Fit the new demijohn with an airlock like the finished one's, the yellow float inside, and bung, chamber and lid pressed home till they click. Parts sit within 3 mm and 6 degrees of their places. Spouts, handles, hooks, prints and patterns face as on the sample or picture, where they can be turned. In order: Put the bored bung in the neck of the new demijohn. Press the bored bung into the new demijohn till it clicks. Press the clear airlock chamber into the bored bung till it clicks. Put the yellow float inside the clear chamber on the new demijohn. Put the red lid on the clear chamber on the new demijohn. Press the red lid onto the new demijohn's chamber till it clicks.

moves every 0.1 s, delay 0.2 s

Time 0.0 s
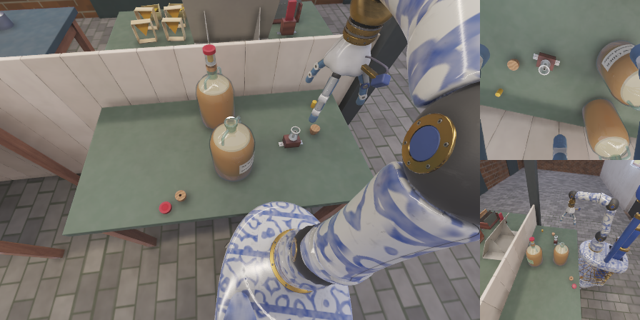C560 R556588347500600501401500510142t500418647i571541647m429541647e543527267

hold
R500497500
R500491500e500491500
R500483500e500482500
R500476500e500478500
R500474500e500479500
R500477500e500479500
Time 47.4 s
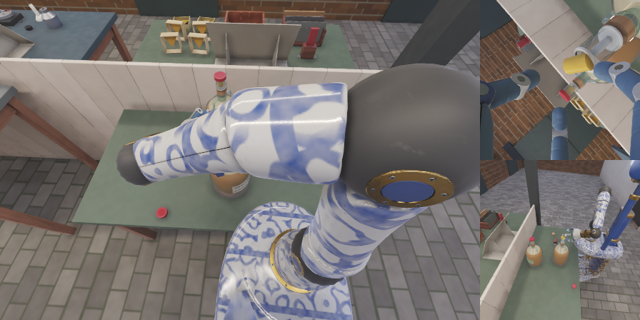C560 R487603334542553574412542519057t500468647i541524648m473515646e529528271

R500508500i504502500
R500509500i504502500
R500509500i504502500
R500508500i504502500
R501507501i504502500
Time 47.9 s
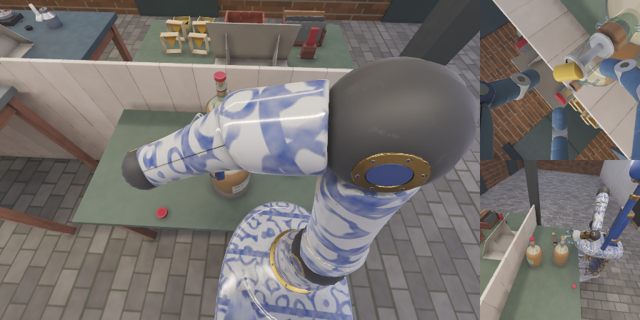C560 R487607334542553574412542520061t500468647i547527648m473515646e527529275

R501507501i504502500
R501506501i504502500
R500505501i504503499
R500504501
R501503501i503502500
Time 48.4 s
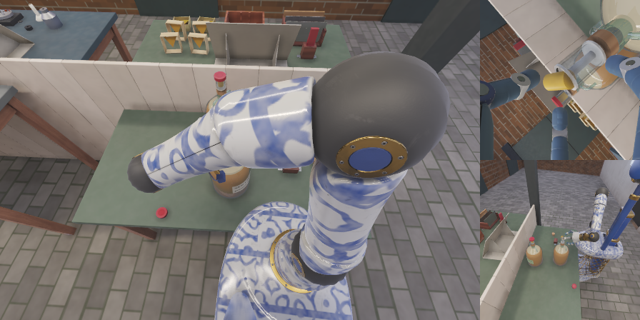C560 R488611335542553574412542520065t500468647i552529649m473515646e526530277

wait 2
R500500500i501501500
Ri502501500
hold
R501501501
R501502502i502501500
R502503504
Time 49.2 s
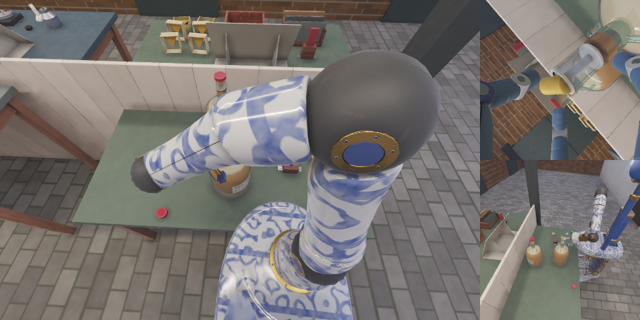C560 R488612335542553574412542519069t500468647i557533648m473515646e525530278

R502503504
R503503504i502501500
R503503504
R503502505
R503502505i502501500
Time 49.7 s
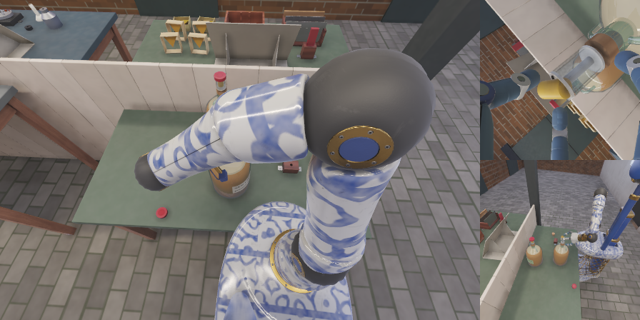C560 R489614337542553574412542519071t500468647i559534648m473515646e525530279

R502502503
R501501502
Ri502501500
hold
hold
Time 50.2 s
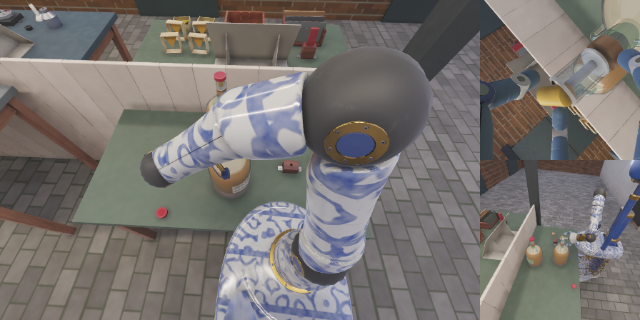C560 R490615339542553574412542520073t500468647i562535648m473515646e525531280

Rt500502501i502501500m502499501
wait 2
Rt500502501i502501500
Ri502501499m502499500
Rt500502500i502501499
Rt500502500i502501499
Rt500503500i501501500m502499500
hold
Rt500503500
Rt500503500i501501500m502499501
Rt500503500
Rt500503499i502501499
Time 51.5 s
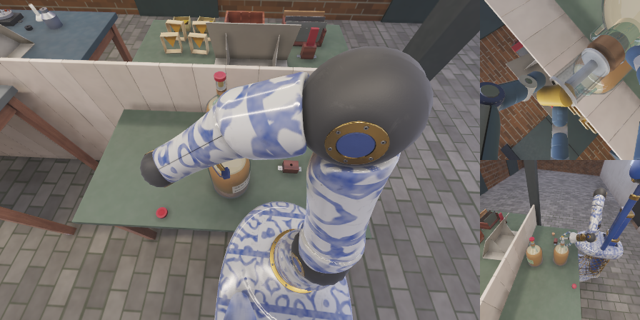C560 R490615339542553574412542519069t500476648i568539648m478513647e525531280

Rt500504499m502499500
R500499499t500504499i502501499
Ri501500500m502499500
Rt500503500m502499500
Rt500503499m502499499
Rt500503500i501500500m503498499
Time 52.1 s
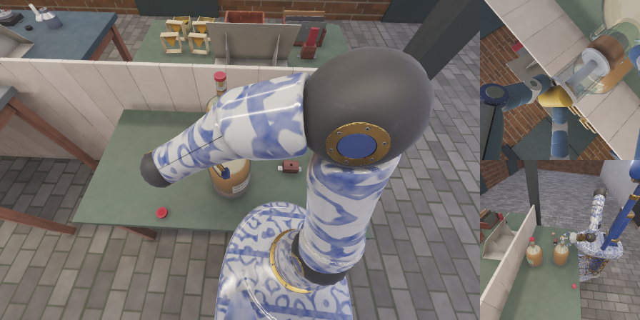C560 R490615339542553574412542519066t500481647i570541647m480512648e525531280

Rt500504499i501501500
Rm503498499
Rt500504499
Rt500505498
hold
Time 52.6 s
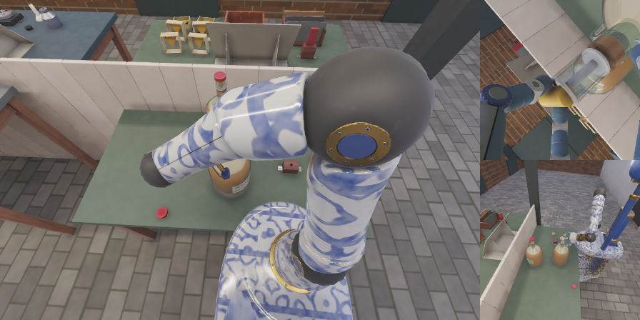C560 R490615339542553574412542520065t500482648i571541647m481511648e525531280

Rt500506497
hold
R500498500
R500495500
R499493500
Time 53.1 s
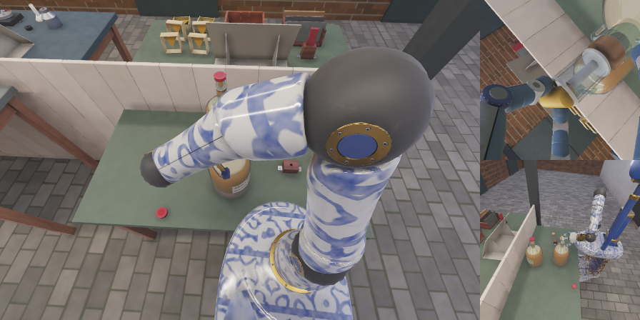C560 R490615339542553574412542520064t500484647i571541647m481512648e525531280

R499493500
R500493500
R501494499
hold
R500499500
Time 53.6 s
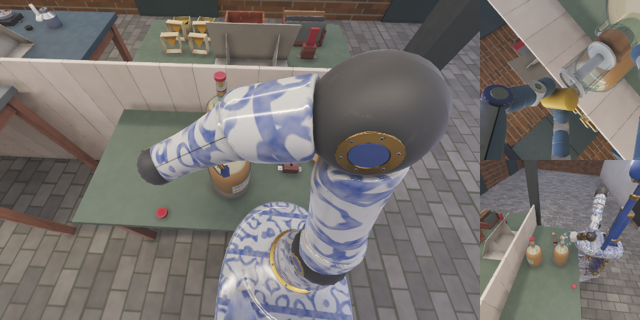C560 R490612339542553574411542519064t500486646i571541647m481513648e527530277

hold
hold
R506496500496501505500
R513492499492503510500
R522493498490504513500
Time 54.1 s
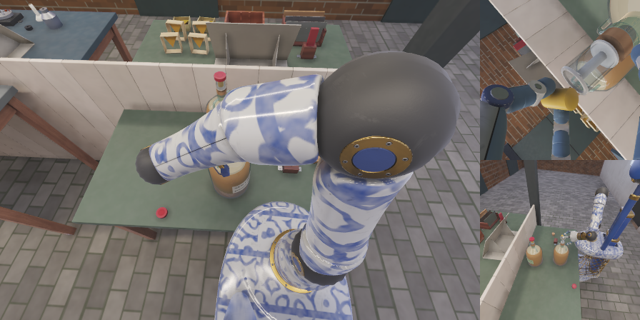C560 R490611339541554573411542519064t500486646i571541647m481513648e527529277

R526498499489504514500
R529501501488504514500
R530504503488504514500
R529507505489504514500
R529510506489504514500
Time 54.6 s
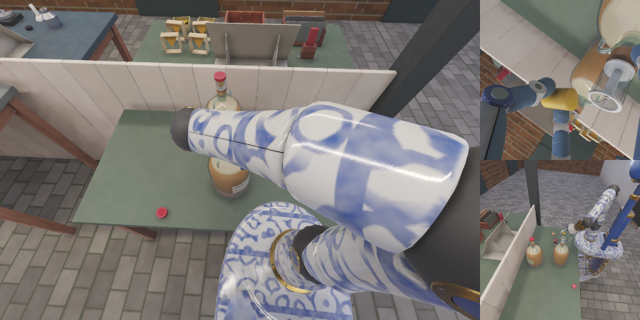C560 R503610338530576558405523519064t500486646i571541647m481513648e536527255

R528512508489504514500
R527515510489504514500
R526517511488504514500
R524518512488504514500
R522520513489504514500
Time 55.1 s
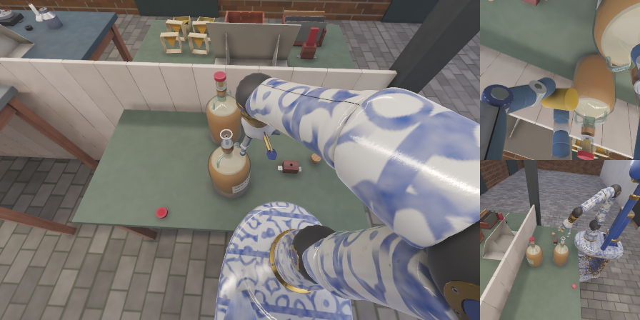C560 R517617342511592538403501524064t500486646i571541647m481513648e540527250

R520521514489504513500
R519523514489504513500
R517524515489504514500
R514526515489504514500
R512527515489504514500
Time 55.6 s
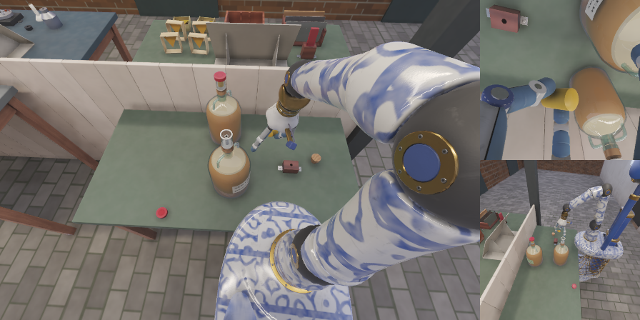C560 R528629349488598517407483533064t500486646i571541647m481513648e541527266

R510529515489504514500
R508530515489504514500
R505532516489504514500
R503533515489504514500
R501535514489505514500
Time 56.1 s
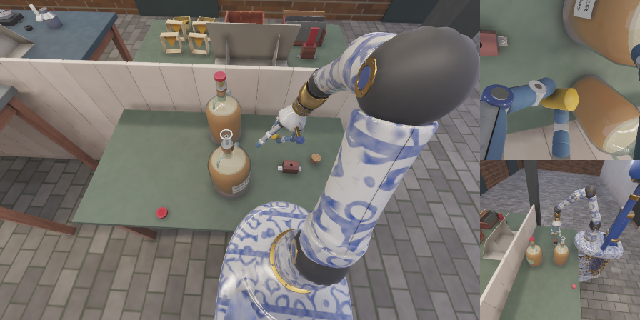C560 R532644357463593498417468545064t500486646i571541647m481513648e545534294

R499537513489505514500
R497539512490504514500
R495542511490504514500
R492546510490504513500
R491549508490505513500
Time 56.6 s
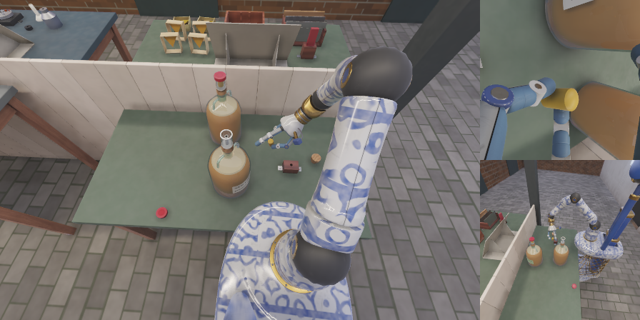C560 R531664364439578483431459559064t500486646i571541647m481513648e556553319

R491548505491504512500
R492544503492503510500
R495534501495503506500
R497523500497502503500
R499511500499501502500
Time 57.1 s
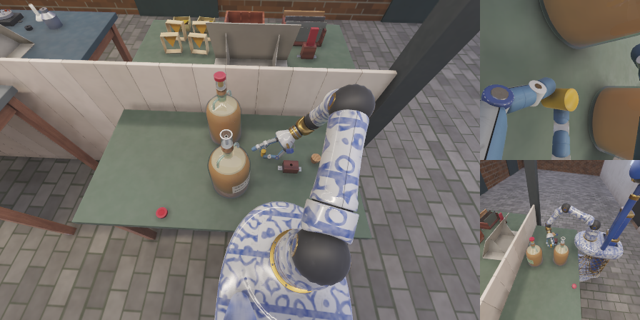C560 R526688367423558474444457571064t500486646i571541647m481513648e565584335

hold
hold
hold
R498502503
R497505506
